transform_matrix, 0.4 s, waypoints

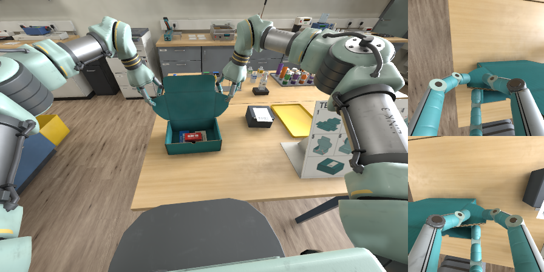R 649 -161 196, 12 18 -98, -53 -82 -21, 26, tips 0 -21 147, 18 10 147, -18 11 146. L 650 157 195, 11 -18 -98, 48 -85 21, 26, tips 0 21 147, 18 -10 146, -18 -10 146. Base. Head -6 46. Camera 108 -8 512, 69 -7 -72, -10 -100 0
right matrix: 0.843 -0.526 0.115 0.649 -0.538 -0.824 0.179 -0.161 0.001 -0.213 -0.977 0.196; gripper: 0.026; thumb: 0.000 -0.021 0.147; index: 0.018 0.010 0.147; middle: -0.018 0.011 0.146
left matrix: 0.869 0.481 0.113 0.650 0.494 -0.852 -0.175 0.157 0.012 0.208 -0.978 0.195; gripper: 0.026; thumb: 0.000 0.021 0.147; index: 0.018 -0.010 0.146; middle: -0.018 -0.010 0.146
base: 0.000 0.000 0.000
head: -0.100 0.799

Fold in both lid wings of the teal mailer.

right matrix: 0.843 -0.528 0.106 0.649 -0.538 -0.823 0.180 -0.159 -0.008 -0.209 -0.978 0.190; gripper: 0.018; thumb: 0.000 -0.016 0.147; index: 0.014 0.008 0.147; middle: -0.015 0.009 0.146
left matrix: 0.871 0.481 0.101 0.650 0.492 -0.852 -0.178 0.155 0.001 0.204 -0.979 0.191; gripper: 0.018; thumb: 0.000 0.017 0.147; index: 0.014 -0.008 0.146; middle: -0.015 -0.008 0.146
